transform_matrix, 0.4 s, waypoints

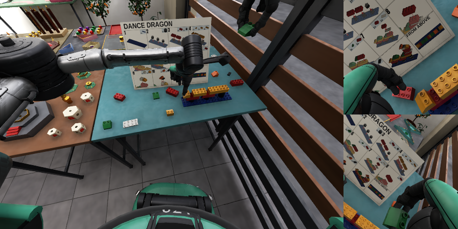R 548 -187 1102, 0 0 -100, 94 33 0, 26, tips 15 25 124, 23 66 125, 6 66 125, -10 43 56, -22 42 51. L 546 -22 885, 0 3 -100, -99 -17 0, 50, tips 15 -14 125, 24 -78 126, 7 -79 125, -10 -40 59, -22 -41 53. Base. Head 3 44. Camera 162 3 1225, 57 4 -82, 5 -100 -1
right matrix: -0.329 0.944 0.000 0.548 0.944 0.329 0.004 -0.187 0.004 0.002 -1.000 1.102; gripper: 0.026; thumb: 0.015 0.025 0.124; index: 0.023 0.066 0.125; middle: 0.006 0.066 0.125; ring: -0.010 0.043 0.056; little: -0.022 0.042 0.051
left matrix: 0.172 -0.985 -0.005 0.546 -0.985 -0.172 0.027 -0.022 -0.028 0.000 -1.000 0.885; gripper: 0.050; thumb: 0.015 -0.014 0.125; index: 0.024 -0.078 0.126; middle: 0.007 -0.079 0.125; ring: -0.010 -0.040 0.059; little: -0.022 -0.041 0.053
base: 0.000 0.000 0.000
head: 0.052 0.768

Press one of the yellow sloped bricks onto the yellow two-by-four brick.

right matrix: -0.280 0.960 -0.003 0.559 0.960 0.280 0.002 -0.136 0.003 -0.002 -1.000 0.997; gripper: 0.011; thumb: 0.019 0.054 0.114; index: 0.022 0.051 0.121; middle: 0.005 0.053 0.120; ring: -0.010 0.044 0.055; little: -0.021 0.041 0.051
left matrix: -0.135 -0.991 0.000 0.515 -0.991 0.135 0.019 0.047 -0.019 0.003 -1.000 0.884; gripper: 0.059; thumb: 0.015 -0.009 0.125; index: 0.024 -0.084 0.126; middle: 0.007 -0.083 0.125; ring: -0.010 -0.040 0.064; little: -0.021 -0.039 0.059
